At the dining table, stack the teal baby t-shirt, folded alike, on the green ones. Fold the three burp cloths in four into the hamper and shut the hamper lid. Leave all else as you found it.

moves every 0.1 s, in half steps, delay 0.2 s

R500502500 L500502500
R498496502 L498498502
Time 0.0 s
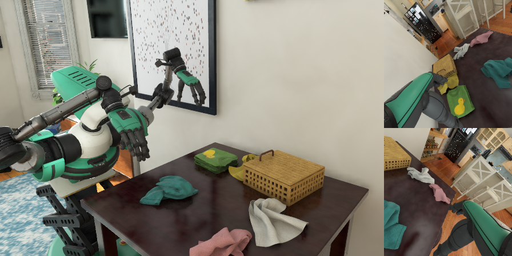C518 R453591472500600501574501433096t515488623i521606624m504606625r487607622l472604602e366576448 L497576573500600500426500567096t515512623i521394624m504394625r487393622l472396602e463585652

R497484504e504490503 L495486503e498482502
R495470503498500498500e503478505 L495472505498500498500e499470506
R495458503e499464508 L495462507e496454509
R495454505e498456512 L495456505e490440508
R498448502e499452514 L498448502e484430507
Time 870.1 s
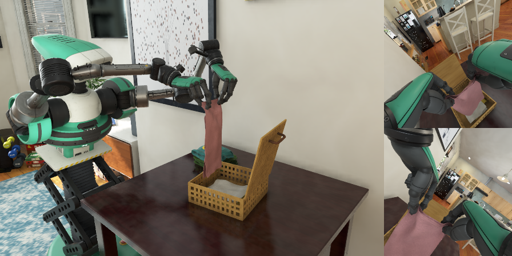C518 R512564500543587477571452449000t514539625i525549625m507552626r490543556l478541551e395534488 L526563519486598485433501574000t516462624i525448626m503456624r490457556l478458551e492572604

R491518506e500510488 L490516508
R491522506 L490518508
R491524506 L490520508
R491526506 L491522506
R491524503 L493522505498500500500
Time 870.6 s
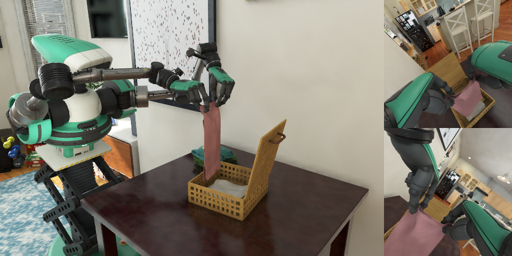C518 R510568502544587477571451449000t514539625i525549625m507552626r490543556l478541551e395537485 L524566520486598485433502574000t517462624i525448626m503456624r490457556l478458551e492574607

R494526501 L495524503
R496526501 L495522503
R498526502 L497524504
R500524500 L500524502
R500524500 L500524500
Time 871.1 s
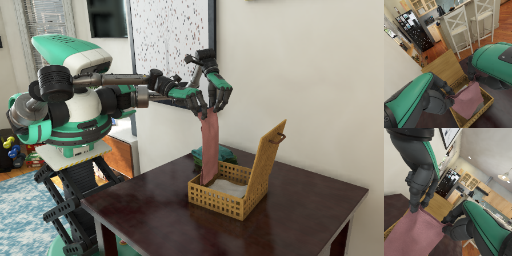C518 R509575503543587478571451449000t514539625i525549625m507552626r490543556l478541551e395539483 L522572521486598484433502574000t517462624i525448626m503456624r490457556l478458551e491577612

R500522500 L500520500
R500518498e503498505 L502518500
R500514498 L502514498
L500508500
hold
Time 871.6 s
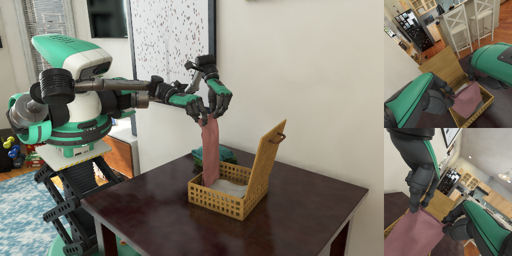C518 R509580503543587477571452449000t514539625i525549625m507552626r490543556l478541551e396541483 L523578521486598484433502574000t517462624i525448626m503456624r490457556l478458551e491580614

hold
hold
R500502500
hold
hold
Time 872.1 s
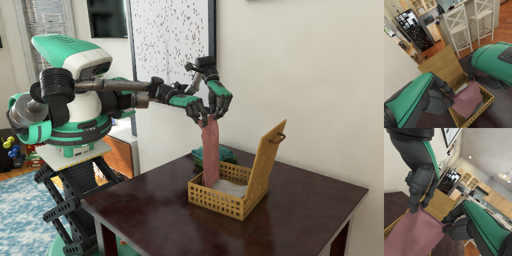C518 R509581503543587477571451449000t514539625i525549625m507552626r490543556l478541551e396541483 L523578521486598484433502574000t517462624i525448626m503456624r490457556l478458551e491580614

hold
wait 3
R500506498 L502506498
R505510497 L505510497
R507514493 L509514496502502500500
R510514492498500500500 L511516496
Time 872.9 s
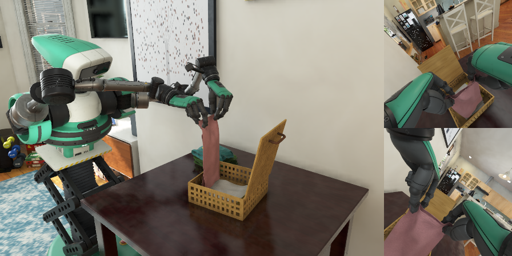C518 R509582502543587478571452449000t514539625i525549625m507552626r490543556l478541551e396541483 L523579521486598484433502574000t517462624i525448626m503456624r490457556l478458551e491580614

R512514490 L512516492498500498500
R514514488498498500500 L514514490e500496500
R514514488 L516514491496500497500
R514512488500498500500e507514497 L516512491495500495500
R517512487500498498500e509522494 L516512489495500495500
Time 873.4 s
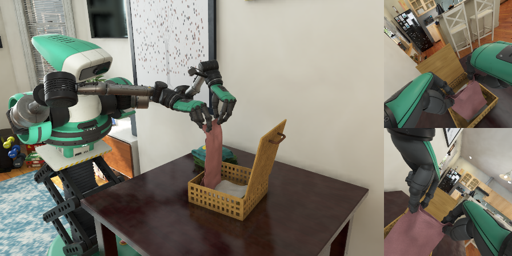C518 R513585500544587477571451450000t514539625i525549625m507552626r490543556l478541551e398544483 L527582519487598484433503574000t517462624i525448626m503456624r490457556l478458551e491581613

R519510485498496498500e507522493 L518510489496500497500
R517508485e507522493 L519508487496500497500
R517506487e507522495 L516506489497500495500
R512500490e505514497 L512500490
R507506493500498500500e505516497 L509506494498500498500
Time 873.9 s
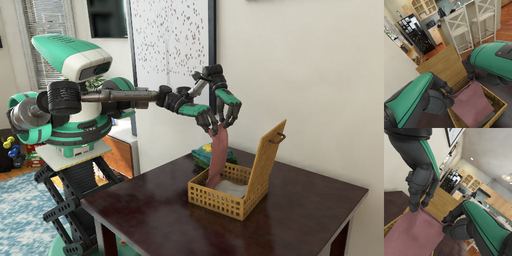C518 R518587496545587477572450451000t514539625i525549625m507552626r490543556l478541551e401550482 L532585515490597480434508574000t517462624i525448626m503456624r490457556l478458551e491582612

R505500493
hold
hold
L500500502
hold
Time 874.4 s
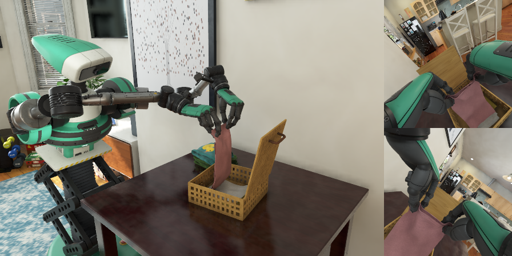C518 R520587495545587478572450452000t514539625i525549625m507552626r490543556l478541551e402553481 L533585514492597479434510574000t517462624i525448626m503456624r490457556l478458551e491582610

R500502500
hold
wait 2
R503504496 L502504498
R507508495498500498500e501514496 L507506495498500500500
R510510492498498498500e507522495 L512510492
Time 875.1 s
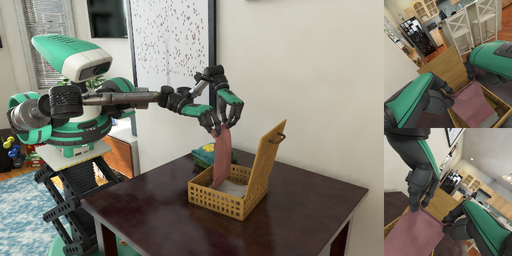C518 R520587495545586478572450452000t514539625i525549625m507552626r490543556l478541551e402553481 L533585514492597479434510574000t517462624i525448626m503456624r490457556l478458551e491582610

R512510488e505520497 L514512490496500497500
R514512488498498498500e506520499 L514514490
R516514489499496496500e506520499 L516514491496500497500
R517518487e504522499 L516516489496502497500
R517516487498498498500e506522501 L517516487497502495500
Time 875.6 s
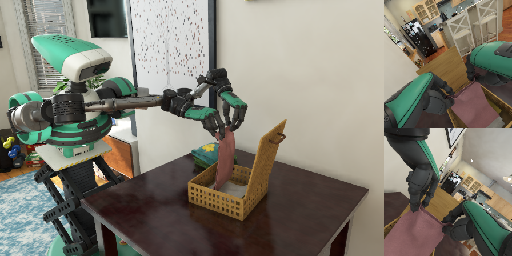C518 R523589493547586477572449453000t514539625i525549625m507552626r490543556l478541551e403558481 L537587511493597477434513574000t517461624i525448626m503456624r490457556l478458551e491583609

R514518488498498498500e506522501 L516518489496500497500
R514516488499496496500e504520499 L514516490496500497500
R514516490e504520501 L514516490496500497500
R514518488498498498500e504522503 L514518490496500497500
R514518490498498498500e505520505 L514518490496502497500
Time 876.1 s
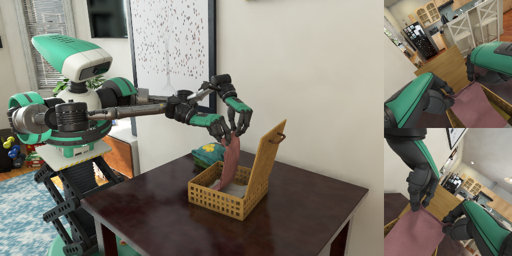C518 R527594489549584478572446456000t514539625i525549625m507552626r490543556l478541551e405565481 L541591508495596474435517574000t517461624i525448626m503456624r490457556l478458551e491585607

R512518488498498498500e507518505 L514518490496502497500
R512518490498496498500e506522503 L512520492
R512520490e505520505 L512520492498500498500
R512520488 L514520490498500498500
R514520490498498500500 L514520490498500498500
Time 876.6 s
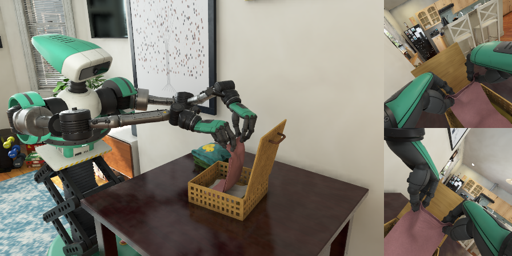C518 R531598487551583478572445458000t514539625i525549625m507552626r490543556l478541551e407572482 L545596505497596471436520574000t517461624i525448626m503456624r490457556l478458551e491587605

R512522492498496500500 L512522492498502498500
R510522492500496498500 L511522494496502497500
R510520492 L509520494
R510518492500498500500 L509518494498500498500
R507516493498498500500 L507516495
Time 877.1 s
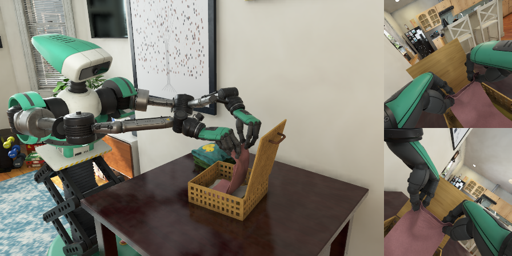C518 R535604484552583479573444460000t514539625i525549625m507552626r490543556l478541551e408575484 L549601503498595469437523574000t517461624i525448626m503456624r490457556l478458551e491589602

R505512495 L505512497
hold
hold
L500502502
R498502500
hold
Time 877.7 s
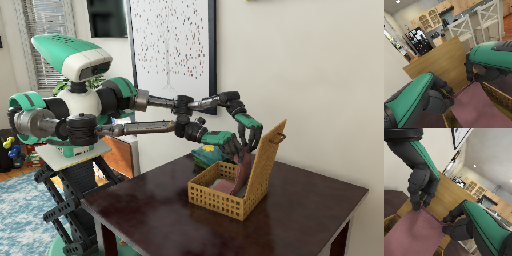C518 R537607483553582479573444461000t514539625i525549625m507552626r490543556l478541551e409578486 L551604501499595469437524574000t517461624i525448626m503456624r490457556l478458551e491590601

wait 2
R500506500500498500500 L500506500498502500500
R500510498 L502510500
R501514496500498500500 L502516498498502498500
R502518498 L502518498
R500520498500496500500 L502520500498502498500
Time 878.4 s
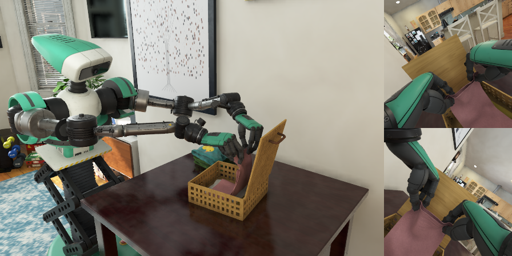C518 R537608482553582480573444462000t514539625i525549625m507552626r490543556l478541551e409578486 L551606501499595468438525574000t517461624i525448626m503456624r490457556l478458551e491591601

R500518498 L502520500496504497500
R498518498502498500500 L500520500496504497500
R498518500502496500500 L500518502
R496514501502494502500 L495514503500504500500
R493512503501496504500 L493512507502504500500
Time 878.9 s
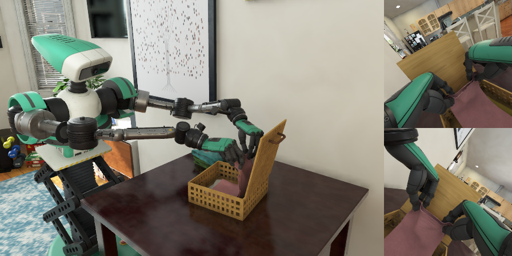C518 R537612482553583482574444463000t514539625i525549625m507552626r490543556l478541551e409581486 L551610501500594466440527576000t517461624i525448626m503456624r490457556l478458551e490593602

R488510508503496507500 L488512510504504503500
R484510511503494507500 L483512513504504503500
R482510511503494507500 L483510513504504503500
R480512511503494507500 L481510513504504503500
R482512511503496507500 L483512513502504502500
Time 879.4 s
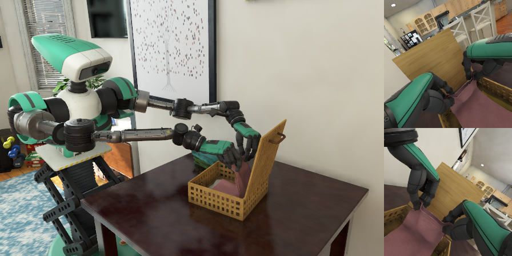C518 R535616484550585486579448466000t514539625i525550625m507552626r490543556l478541551e407581483 L548614503498595468443525578000t517461624i525448626m503456624r490457556l478458551e490595605

R486512510501496506500 L486514512502504502500
R488512508501496506500 L488514510504504503500
R488514508503496509500e495504493 L488514510504504503500
R486514508503496509500 L488516510504504503500
R488514508503496509500 L490516508504504503500
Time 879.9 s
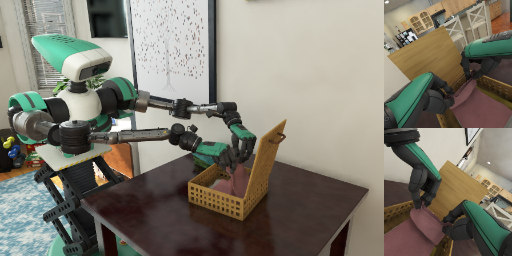C518 R530619487545588490583454468000t514539625i525550625m507552626r490543556l478541551e405581480 L544617506495595470445522581000t517461624i525448626m503456624r490457556l478458551e489596608

R489514506501496508500 L490516508504502503500
R489516506501496506500 L490516508503502505500
R491516504503498507500 L490516508
R491514504503498507500 L493516507502504502500
R493512505501498506500 L495514507
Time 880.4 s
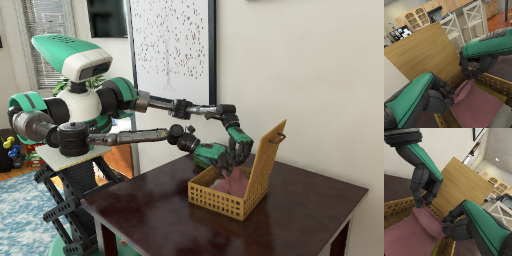C518 R527623489539592493587460470000t514539625i525550626m507552626r490543556l478541551e404583478 L541621508491596473446518582000t517461624i525448626m503456624r490457556l478458551e489597610

R495510503499498504500 L495510505502502500500
R498506502500498502500
hold
L500502500
hold
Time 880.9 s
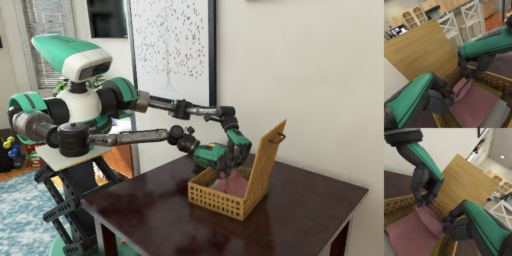C518 R526625490536593494589464472000t514539625i525550626m507552626r490543556l478541551e404583478 L540623509490596474448517584000t517461624i525448626m503456624r490457556l478458551e488597612

hold
R498502500 L500504502
R496506501500500502500 L497506504502500502500
R493508503502500502500 L495508505502502502500
R493510503501498504500 L495510505502502500500
R493510503501498504500 L493512505504502501500
R493512503501498504500 L493514505504502503500
